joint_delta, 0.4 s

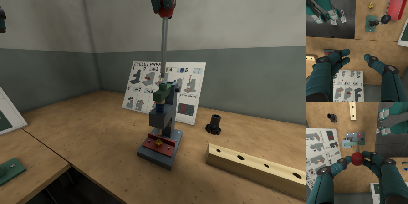R joints 129 34 -71 80 110 -101 -88, 458 42 381, 1 0 -100, -97 26 -1, 24, tips 0 -21 145, 12 20 146, -12 19 146. L joints 88 107 -43 128 118 -98 -55, 337 328 338, 1 -2 -100, 25 97 -1, 33, tips 0 25 145, 12 -24 147, -12 -25 147. Torso joints 432. Base. Head 11 23. Camera 194 18 282, 90 17 -39, 19 -98 0

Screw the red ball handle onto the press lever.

R496503500506498503501486t500523490i500481493m500481493 L500500500500500500500501t500500500i500500500m500500500 B500500500
